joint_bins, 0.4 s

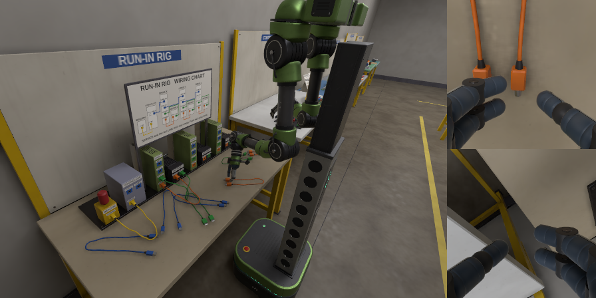R joints 42 -15 125 -20 -86 -100, 347 -448 244, 41 8 -91, 41 87 26, 23, tips 0 -21 146, 12 20 147, -12 19 146. L joints -22 -19 98 -24 -110 -27, 288 198 66, 11 7 -99, -65 76 -2, 27, tips 0 22 145, 12 -22 147, -12 -22 147. Torso joints 817. Base. Camera -258 1066 843, 50 -71 -50, -80 -60 5

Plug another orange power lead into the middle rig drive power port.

128 128 128 128 128 128 46 128 128 128 128 128 128 128 128 128 128 128 127 127 128 128 54 128 128 128 128 128 128 128 128 128 128 128 128 128
